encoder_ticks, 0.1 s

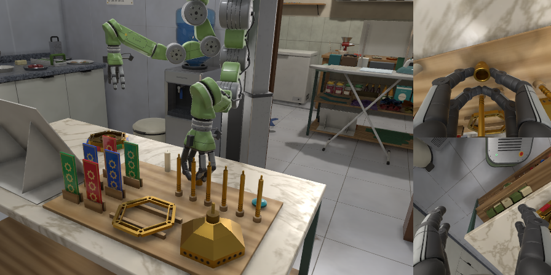R joints 13 -27 92 51 111 158 8, 451 -284 1001, 0 0 -100, 0 100 0, 126, tips 18 -74 147, 18 74 147, -18 74 147, -18 -74 147. L joints 49 -9 42 76 138 128 17, 371 511 866, 13 5 -99, -36 93 0, 22, tips 18 18 146, 18 -20 146, -18 -6 142, -18 5 142. Torso joints 751. Base. Camera 716 1288 1315, -41 -84 -35, -90 43 3
2199,1738,3098,2633,3312,3847,2138,126,18,-74,147,18,74,147,-18,74,147,-18,-74,147,2610,1945,2527,2915,3619,3503,2242,22,18,18,146,18,-20,146,-18,-6,142,-18,5,142,751,0,0,2048

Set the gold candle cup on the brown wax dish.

2199,1739,3098,2633,3313,3847,2138,126,18,-74,147,18,74,147,-18,74,147,-18,-74,147,2572,1933,2576,2922,3566,3576,2233,7,18,2,139,17,4,136,-18,2,138,-18,-2,138,751,0,0,2048
